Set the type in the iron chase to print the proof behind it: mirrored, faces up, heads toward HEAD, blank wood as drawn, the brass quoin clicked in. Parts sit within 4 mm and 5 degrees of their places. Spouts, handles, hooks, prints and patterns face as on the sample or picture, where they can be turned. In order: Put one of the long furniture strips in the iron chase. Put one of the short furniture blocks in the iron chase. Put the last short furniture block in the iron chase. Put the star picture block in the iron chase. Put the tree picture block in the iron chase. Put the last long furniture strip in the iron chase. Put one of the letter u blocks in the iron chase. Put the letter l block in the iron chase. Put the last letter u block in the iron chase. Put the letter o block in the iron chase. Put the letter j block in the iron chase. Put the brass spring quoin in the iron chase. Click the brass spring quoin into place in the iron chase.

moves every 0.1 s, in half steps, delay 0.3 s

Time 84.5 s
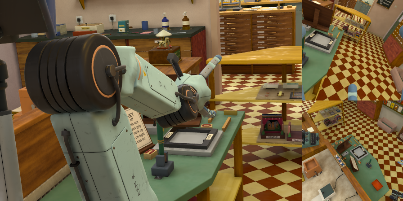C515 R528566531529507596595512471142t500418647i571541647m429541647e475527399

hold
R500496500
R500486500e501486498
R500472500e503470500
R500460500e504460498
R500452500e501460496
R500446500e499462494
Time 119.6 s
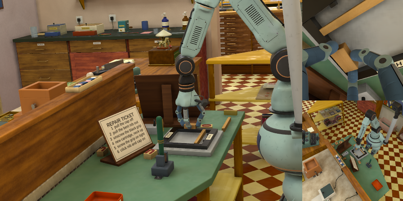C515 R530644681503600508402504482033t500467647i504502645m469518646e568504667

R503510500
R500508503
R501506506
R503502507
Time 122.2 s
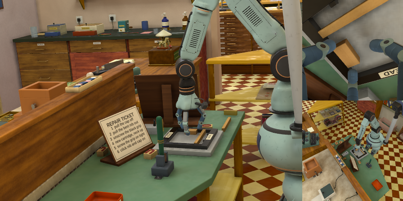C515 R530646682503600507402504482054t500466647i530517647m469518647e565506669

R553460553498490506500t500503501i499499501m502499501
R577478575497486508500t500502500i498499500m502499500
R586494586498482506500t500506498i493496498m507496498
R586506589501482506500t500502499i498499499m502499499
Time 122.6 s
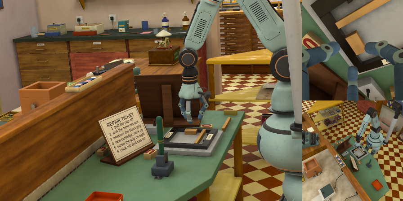C515 R535636687501600508402502479044t500469646i525515646m474515646e575500668

R584510592502482504500t500505499i495497498m506497498
R579510599506482502500t500498501i503502501m498501501
R570510605510480503500
R547512613513476502500
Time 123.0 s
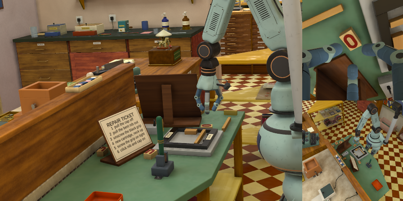C515 R553635705494600506406496467035t500474645i521512645m478513645e587496673

R517512623514470501500i502501501m498501501
R487514624512462497500
R464516619506456492500
R448520613498454489500
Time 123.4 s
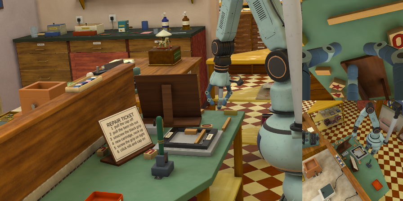C515 R566637729490599511413497451039t500472646i524514646m477514646e591497684

R445524604492456487500
R451526585491462486500
R459526567491470489500
R471524548492478494500
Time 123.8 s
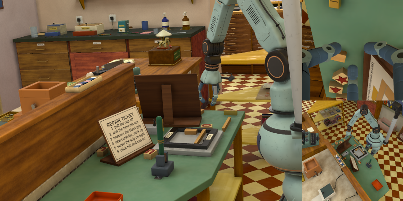C515 R558640754493599509433502425040t500472646i524514647m476514647e585506699

R482520529495486496500
R489514515497492498500
hold
hold
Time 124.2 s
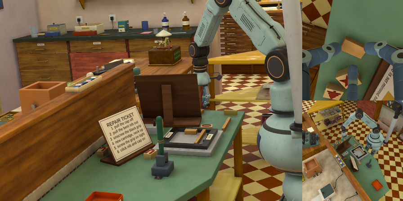C515 R550646768500600500451500413040t500472646i524514647m476514647e577521713

hold
R501510498
R501522498
R500526497
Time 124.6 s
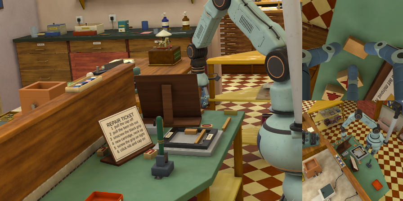C515 R549647769500600499453500412040t500472646i524514647m476514647e577523714

R500522497
R500518500
R500514500
R500508500
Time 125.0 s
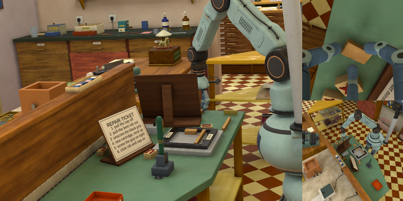C515 R549652768500600500453500412040t500472646i524514647m476514647e576525716

hold
hold
Rt500504500i496497500m504497500
hold
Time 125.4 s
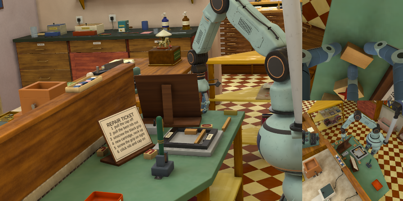C515 R549654768500600500453500412040t500472646i524514647m476514647e575526716

Rt500504500i496497500m505497500
Rt500504500i496498500m504498500
Rt500501500i498499499m503499499
Rt500504498i494497497m506497497
Rt500507497i490495495m510494495
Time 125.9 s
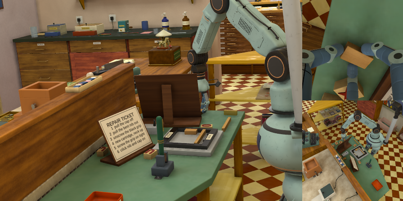C515 R549654768500600500453500412031t500476646i521511647m480511647e575526716

Ri489494495m510494495
Ri490495496
Rm510496496
Rm511497496
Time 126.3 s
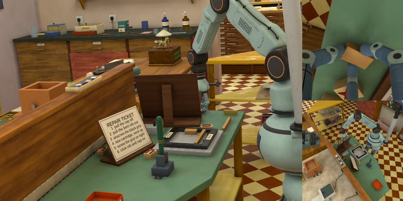C515 R549654768500600500453500412027t500478646i519510646m481510646e575526716

Ri490497496
hold
R500498500i490498496
R500486500
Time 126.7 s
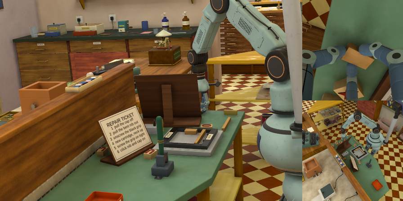C515 R549654768500600500453500412025t500480645i519509645m482509646e575526716

R501472498
R505454494502504501500
R513438482503510502500m511497495
R531438451509526509500
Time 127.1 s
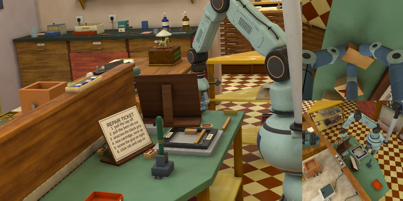C515 R549652768500600500453500412025t500480645i519509645m481509646e576525716

R547450421513542512500i489498496m511498495
R554464398514554515500
R550478383508560516500
R535490375501560513500
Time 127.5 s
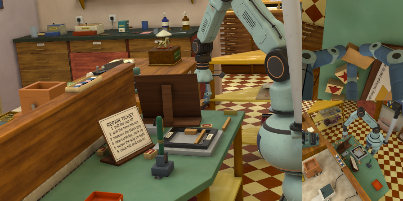C515 R554639761496600505441502420025t500480645i519509645m482509646e581514707

R519498374493558510500
R494500375486556505500m512497496
R470502377484550501500i489498496
R448502384486540499500t500503499
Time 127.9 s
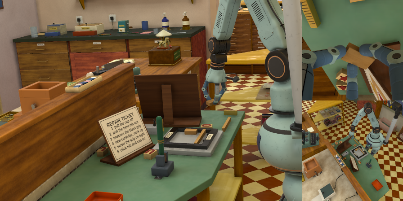C515 R563635735489598514412497453025t500480645i519510646m482510645e589499689

R430500388486536499500m512497495
R425500392487532501500
R425502392489528502500
R425504392490526500500i488498496
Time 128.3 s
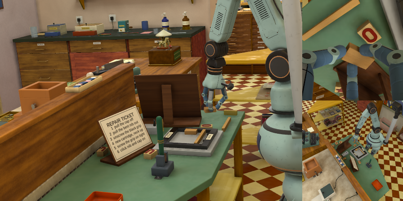C515 R553635706492599508401492492025t500480645i519510646m482510646e588495674

R426506390491528499500
R428510394492526497500
R436514404491524496500i488498495
R446520421492520497500t500502499m512498495
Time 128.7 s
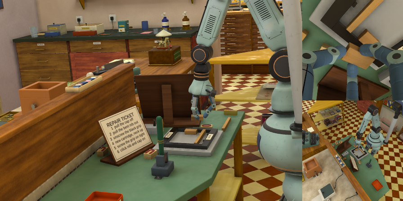C515 R537636682493600504401492515025t500480645i519510646m482510646e581497667

R458522438495514496500
R472520457495508496500
R481516474496506499500
R491508489
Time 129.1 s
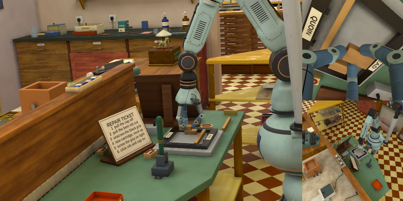C515 R527639666496600501404496529025t500480645i518510646m482510646e573500662

hold
R500500500
hold
R500502500
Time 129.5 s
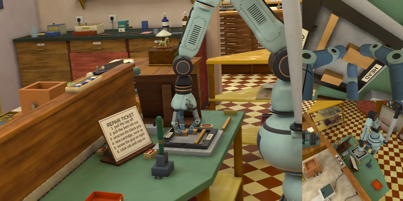C515 R523642661497600499406497533025t500480645i518510646m482510646e568503660

R500512500
R500524500
R498530499500500503500
R501528498
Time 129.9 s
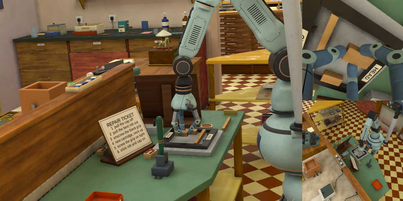C515 R523642661496600499406497533025t500480645i518510646m482510646e568503660

R501518498t500501499m513499495
R500510500
hold
Ri488499496
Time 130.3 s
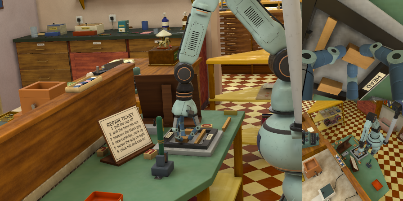C515 R523648661496600499406496533025t500480645i518510646m482510646e563506661

Rt500501500m512498495
hold
Ri491499497m509498497
Ri497500499m503500499
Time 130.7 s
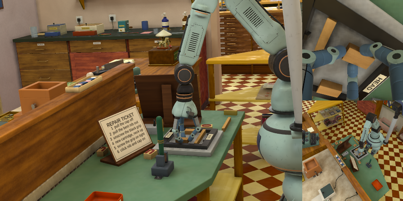C515 R523649661495600499406496533026t500480645i519510646m482510646e562507661

Rt500499500i501500500m499501500
Rt500497500i503502500m497502500
Rt500496500
Rt500498500
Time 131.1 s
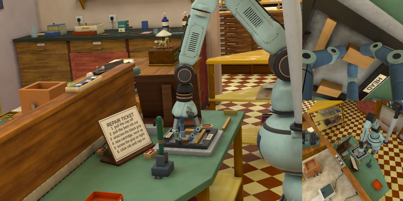C515 R523649661495600499406496533027t500480645i519511646m481511646e562507661

Rt500498500i502501500m498501500
Rt500497501i502501500m498501500
Ri502501500m498501500
Rt500497501
Rt500498501
hold
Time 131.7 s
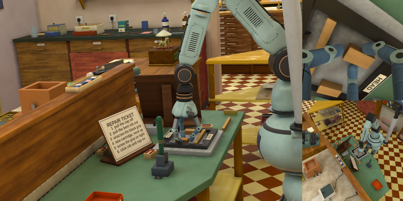C515 R523649661495600499406496533038t500474646i524513646m477513646e562507661

Ri500501500
R500498500t500493500i505504500m494504500
R500486500t500487500i512507500m488507500
R500470500t500488500
R506452509
R516438522502498501500i503502500
R537440548503494502500
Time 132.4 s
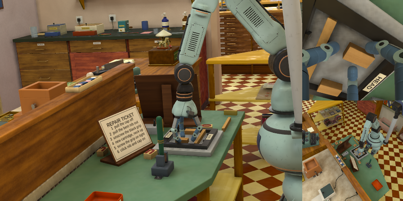C515 R523647661495600499406496533050t500466647i528516646m472516646e563506661

R558452576503490502500
R570464597504488501500
R577474605504488501500
R578482608506488499500
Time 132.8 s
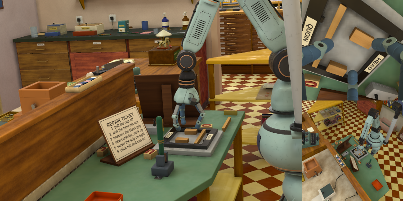C515 R527636667494600500405494531066t500459647i535520646m465520646e576499662

R578486608508486499500
R577488609508482499500
R573490611510478500500
R560494619514466501500
